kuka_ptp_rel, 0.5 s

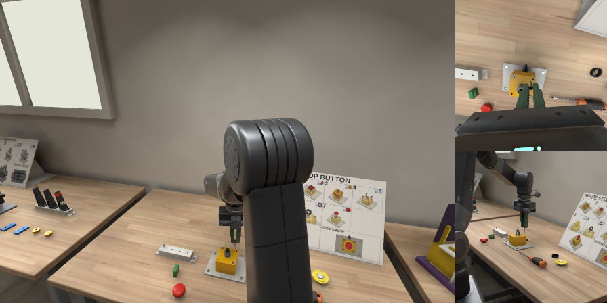R joints -42 29 87 0 64 -163, 451 265 108, 0 0 -100, 42 -91 0, 8. Torso joints 416. Base. Camera -85 41 639, 85 40 -34, 43 -90 0

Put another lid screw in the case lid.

PTP_REL {A1 0.57, A2 0.27, A3 0.57, A4 0.15, A5 -0.94, A6 -3.33}
GRIP(0.0)
